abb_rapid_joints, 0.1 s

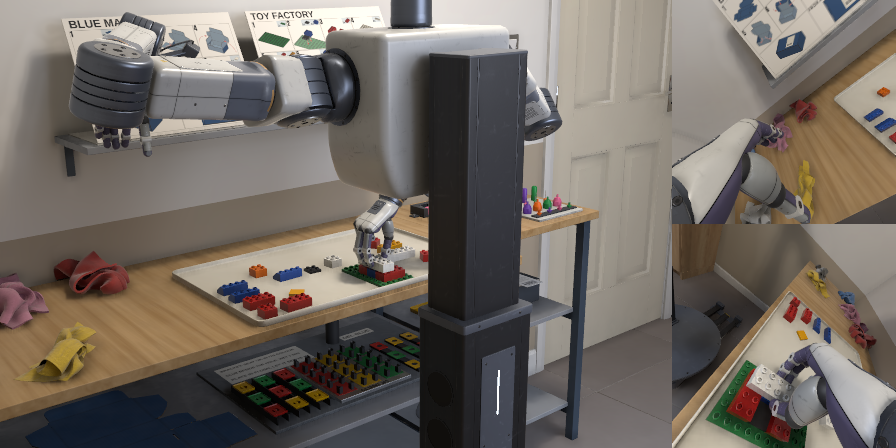R joints 47 60 -82 105 95 -43 -62, 400 -193 53, 2 1 -100, 0 100 1, 26, tips 15 25 124, 23 66 125, 6 66 125, -10 42 56, -22 42 51. L joints 67 106 -51 137 85 -66 37, 379 381 397, 0 0 -100, -100 0 0, 96, tips 15 12 123, 21 -106 124, 4 -106 125, -13 -107 122, -28 -104 102. Torso joints 785. Base. Camera -1052 956 658, 78 -56 -27, -59 -81 -3
T_ROB_R: MoveAbsJ [46.5,59.8,-81.8,104.7,95.1,-42.6,-61.7], vmax, fine, tool0;
T_ROB_R: g_MoveTo 25.9;
T_ROB_R: Set_thumb [15.0,25.2,124.1];
T_ROB_R: Set_index [23.3,66.1,125.2];
T_ROB_R: Set_middle [6.3,66.2,125.1];
T_ROB_R: Set_ring [-10.3,41.9,56.1];
T_ROB_R: Set_little [-21.9,41.9,51.0];
T_ROB_L: MoveAbsJ [66.8,106.3,-50.8,136.9,85.2,-66.2,37.2], vmax, fine, tool0;
T_ROB_L: g_MoveTo 96.0;
T_ROB_L: Set_thumb [15.0,12.0,123.1];
T_ROB_L: Set_index [21.1,-105.7,124.2];
T_ROB_L: Set_middle [4.0,-106.2,125.3];
T_ROB_L: Set_ring [-12.6,-106.9,121.5];
T_ROB_L: Set_little [-28.2,-104.4,102.2];
Set_torso [785.3];
Set_base [0.0,0.0,0.0];

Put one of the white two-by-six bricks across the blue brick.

T_ROB_R: MoveAbsJ [46.3,59.7,-81.9,104.7,94.8,-42.4,-61.6], vmax, fine, tool0;
T_ROB_R: g_MoveTo 11.4;
T_ROB_R: Set_thumb [17.2,49.5,116.1];
T_ROB_R: Set_index [21.7,52.7,121.2];
T_ROB_R: Set_middle [5.4,53.8,120.1];
T_ROB_R: Set_ring [-10.5,42.1,56.0];
T_ROB_R: Set_little [-21.5,41.9,50.8];
T_ROB_L: MoveAbsJ [66.8,106.2,-50.8,136.8,85.2,-66.2,37.2], vmax, fine, tool0;
Set_base [0.0,-0.1,0.0];
